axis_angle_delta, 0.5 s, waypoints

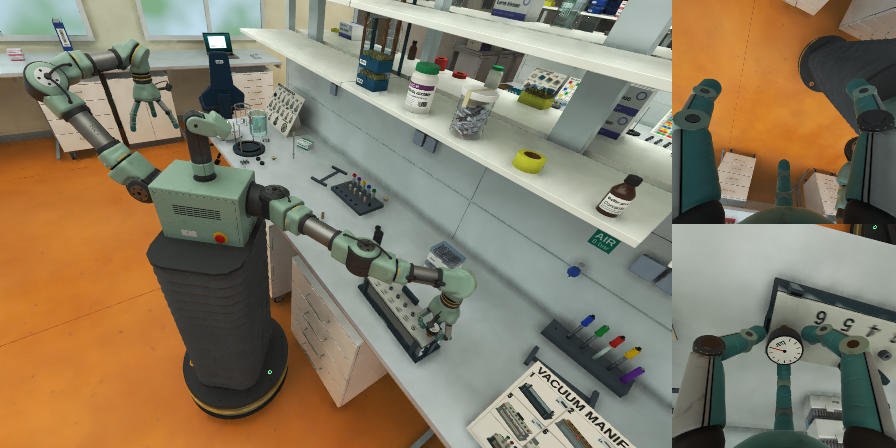R -202 -799 1035, 0 1 -100, 94 34 0, 47, tips 0 -32 146, 27 16 146, -27 16 146. L 319 319 1366, 0 0 -100, 0 -100 0, 142, tips 0 82 147, 71 -41 147, -71 -41 147. Base. Camera -778 -432 1903, 77 0 -64, 9 -99 11

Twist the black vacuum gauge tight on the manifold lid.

right position: 0.1 -0.2 0.1; rotation: 0.00 0.00 1.00 66.1; gripper: 4.7; thumb: 0.0 0.0 0.0; index: 0.0 0.0 0.0; middle: 0.0 0.0 0.0
left position: 0.0 0.0 0.0
base: 0.0 0.0 0.0
